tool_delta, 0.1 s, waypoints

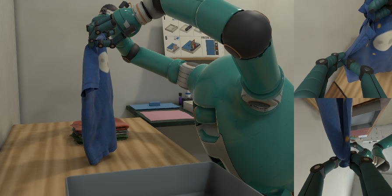R -151 -62 1062, -3 34 -94, 100 0 -3, 0, tips 0 -9 145, 12 6 147, -12 6 147. L -152 -26 943, -86 47 22, 49 59 64, 0, tips 0 6 146, 12 -1 147, -12 -4 148. Base. Camera 357, 0 14 99, 100 0 0

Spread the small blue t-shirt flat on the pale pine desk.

R507497507506495502501t500533478i500472483m500474485 L507478497497498525500t500466476i500527483m500530483 B500500500
